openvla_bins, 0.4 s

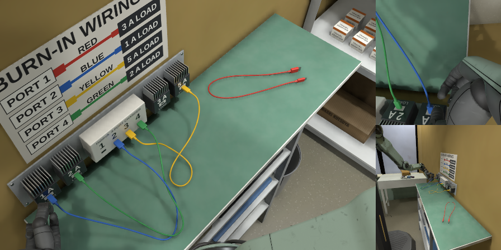R -298 182 894, -10 -78 62, -5 62 78, 8, tips 22 38 128, 24 76 131, 8 53 89, -14 48 80. Base. Camera 928, 0 -57 -82

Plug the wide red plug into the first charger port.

129 145 117 128 128 128 17 128 128 128 128 128 128 128 128 128 128 128 128 128 128 128
